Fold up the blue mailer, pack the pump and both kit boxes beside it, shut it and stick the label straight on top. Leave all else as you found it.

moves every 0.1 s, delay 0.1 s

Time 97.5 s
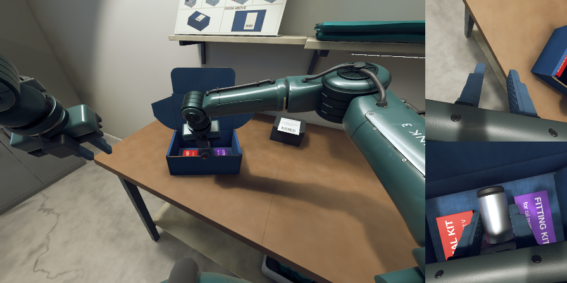C536 R495589363509591541599489501034e560524318 L433560323500589545592482535030e374513252 E491536

R500509499
R500504500
hold
hold
R500501500500500500510 L509496524505512502520
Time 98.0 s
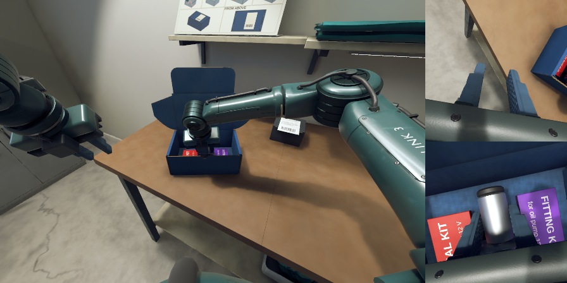C536 R495594363509591541599489501034e559526319 L433560323500589545592482535030e374513252 E491536

R500500500500500500507 L517491547510523504500
R500494500 L520489555512527505500
R500485500 L521489556512528505500e514499527
R500473500 L521489555512528505500e515500527
R500464500 L521489555513528505500e516504528
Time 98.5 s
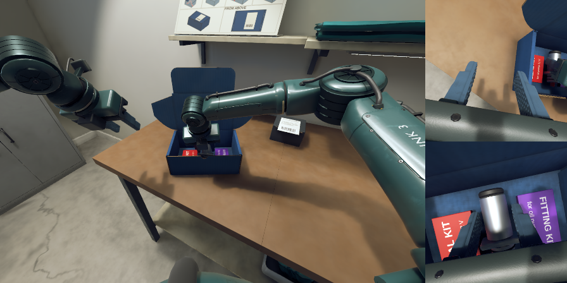C536 R495591363509591541599489501041e560524319 L441556345513582556599486496050e379513263 E491536

R500458500 L521489554513527505500
R504457500500499500509 L520489550512525505500
R521462500502496501500e526481491 L512493532508516503500
R539469501505493503500e549485487
R549474502507488504500e564494482 L501498501
